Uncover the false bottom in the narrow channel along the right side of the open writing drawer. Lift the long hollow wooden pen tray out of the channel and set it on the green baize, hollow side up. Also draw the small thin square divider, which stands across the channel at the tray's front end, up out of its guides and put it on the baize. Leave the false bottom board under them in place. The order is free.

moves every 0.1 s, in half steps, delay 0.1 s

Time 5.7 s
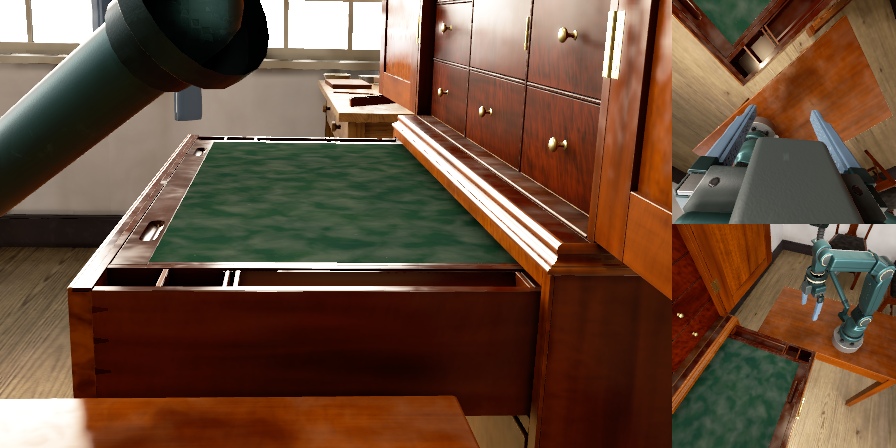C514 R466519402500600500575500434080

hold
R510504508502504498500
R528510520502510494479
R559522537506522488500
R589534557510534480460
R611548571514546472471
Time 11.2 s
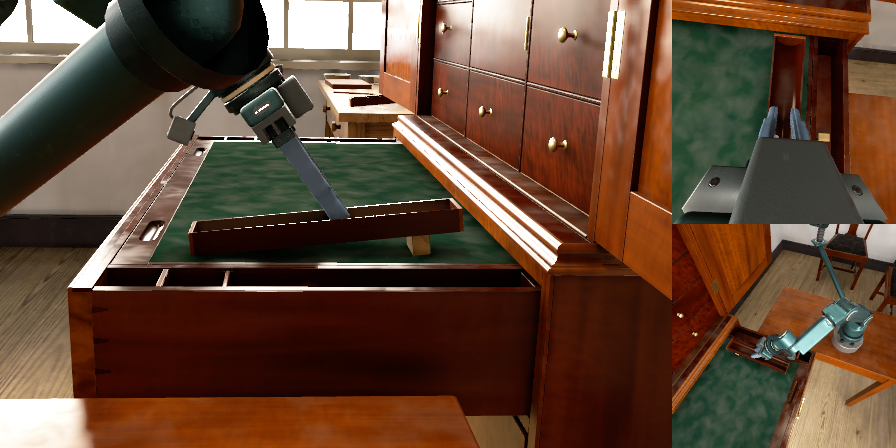C514 R503550454558582504507500400018

hold
R500500500500500500491
R498496500
R490480496498492502500
R482462492496478504500
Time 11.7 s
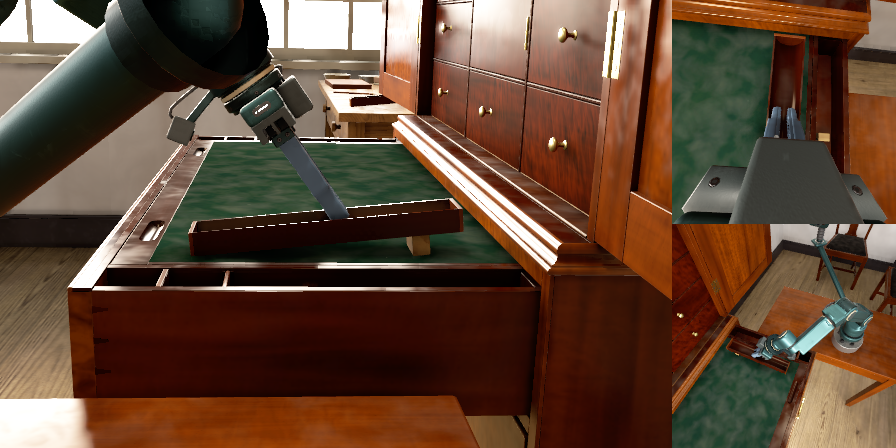C514 R502550454558582504507500400009

R470450484490454508500
R460450475484432514500
R454460467480418516500
R451472463480410518517
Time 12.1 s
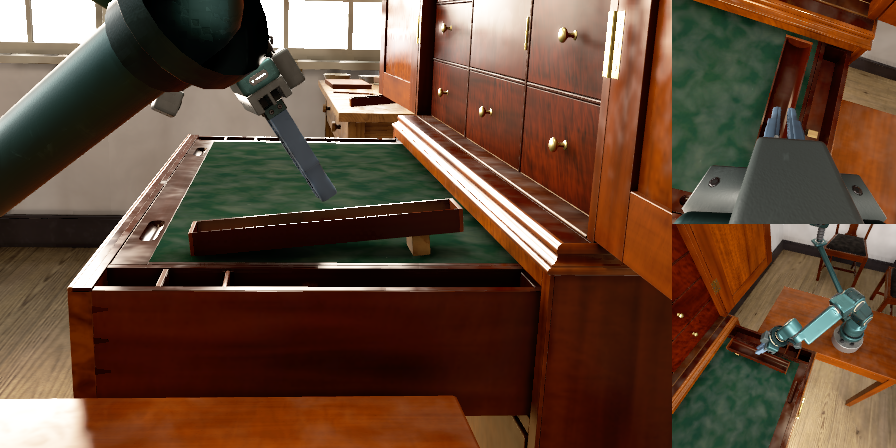C514 R498543452552585513531495405009

R451486461478406518500
R453496459478404518500
R453506457478402518500
R453514455478402520500
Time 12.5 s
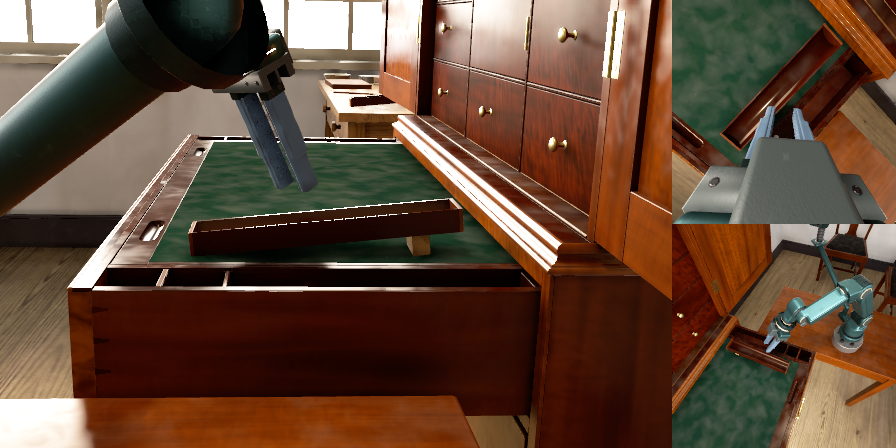C514 R491541445534591524572491432026

R451526455478402520500
R449540453478402520500
R447564449480410518500
R449586447484422514500
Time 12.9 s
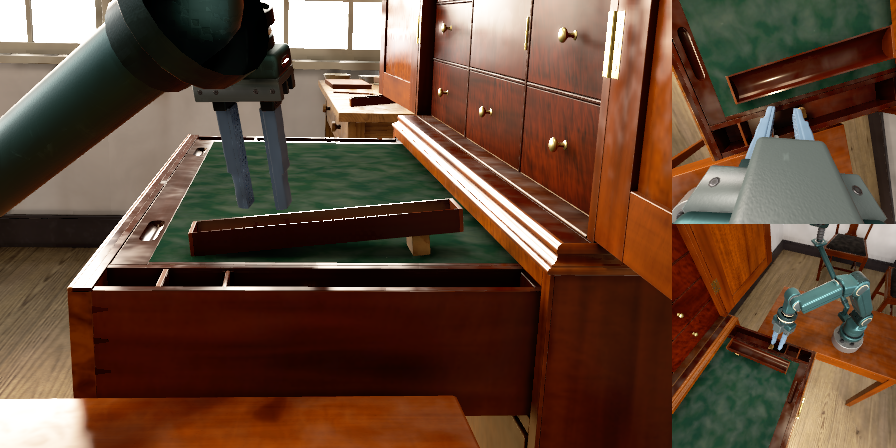C514 R483545438511596525597495477026

R457596455488446510500
R470594468
R482574482
R492554490
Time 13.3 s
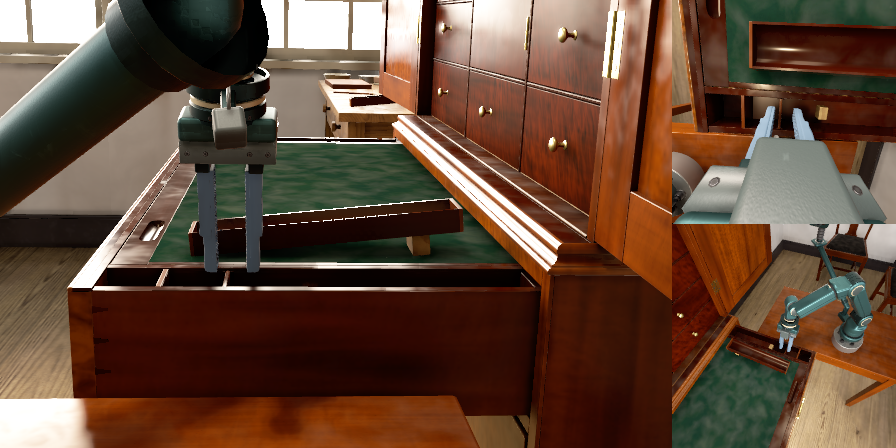C514 R477559432499598520600500506026

R496532496
R500516498
hold
hold
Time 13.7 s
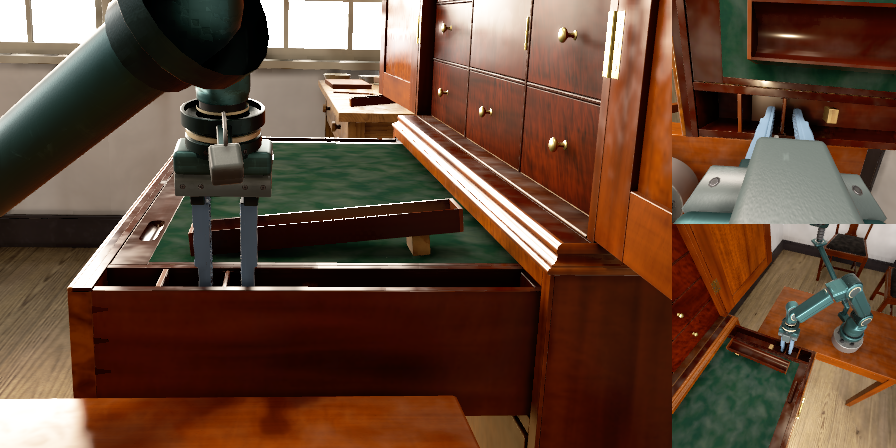C514 R476564431499598520600500507026

hold
R500500500500500500474
hold
hold
hold
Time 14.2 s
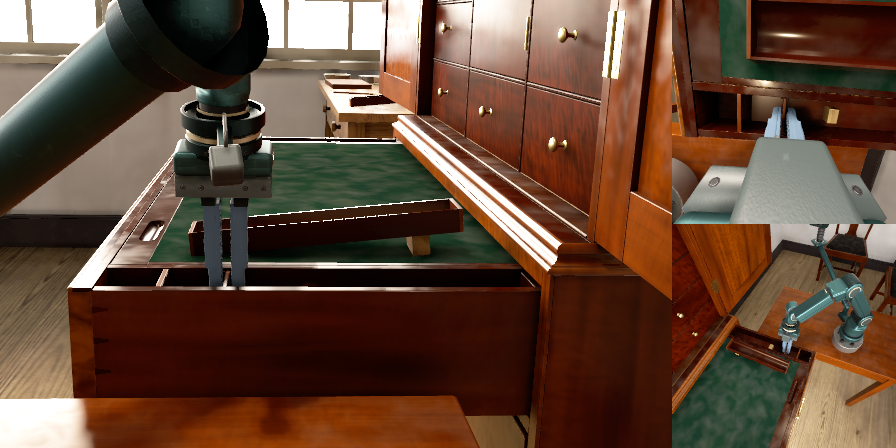C514 R476565431499598520600500507003

R500498500
R500488500
R500472500
R500442500
R500414500
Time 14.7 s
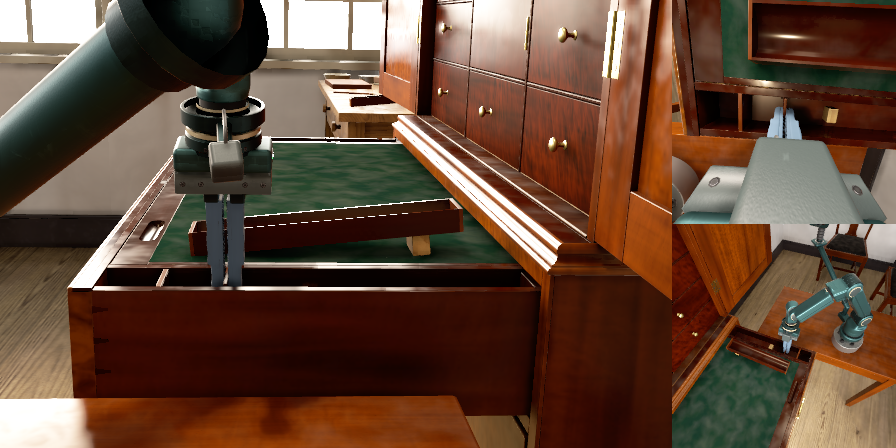C514 R476563431499598520600500507003

R502392500
R500388500
R500414500
hold
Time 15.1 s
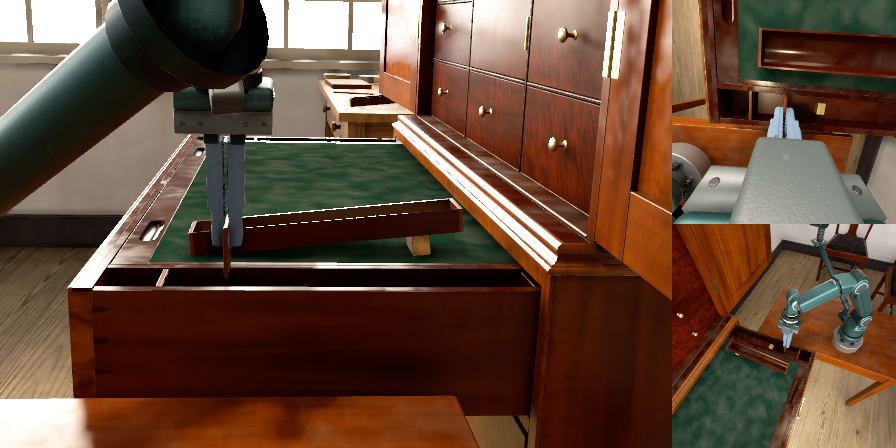C514 R477549431499598520600500507003

R500480500
hold
hold
hold
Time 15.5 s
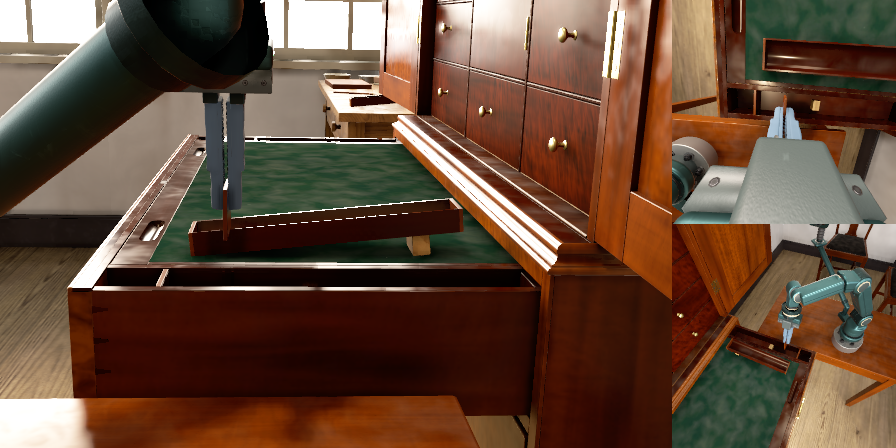C514 R476543431499598520600500507003

R496494524500500490500
R493488550502500480500
R487484588501500460500
R486484614503500446500
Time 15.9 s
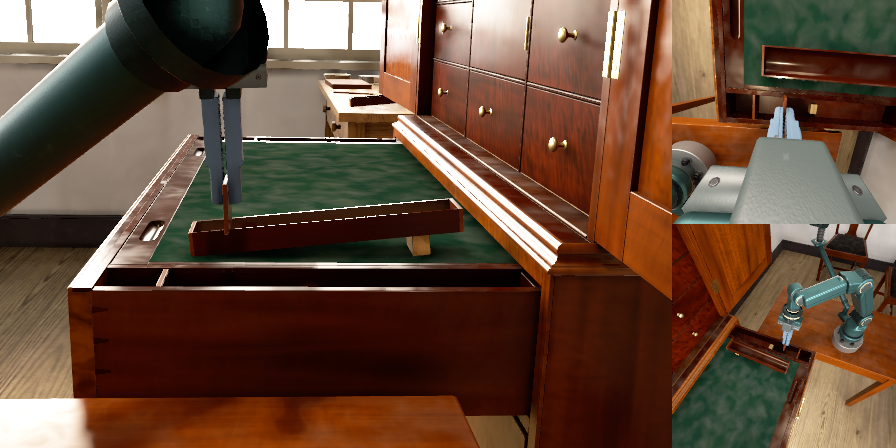C514 R476542435504598520600494507003

R482492630505500434500
R480500636507498430500
R478514636509496428500
R476526634509496428500
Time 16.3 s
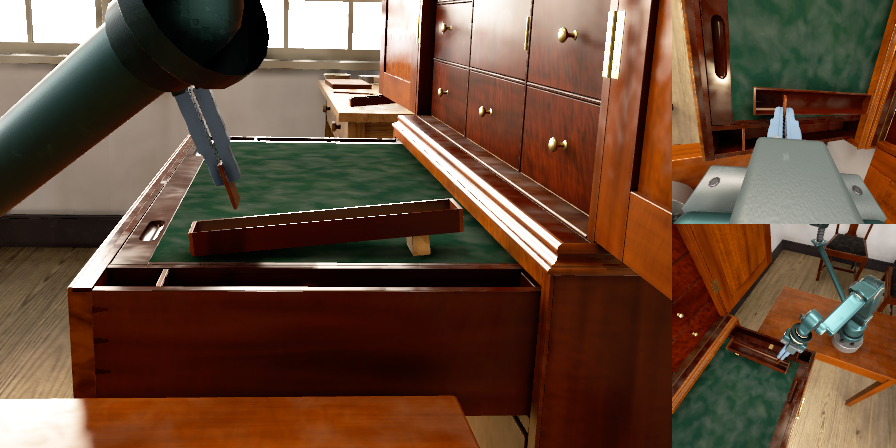C514 R474541453537591520592461506003

R476544622509496436500
R479556602507496446500
R485558572506496464500
R493552544504496480500
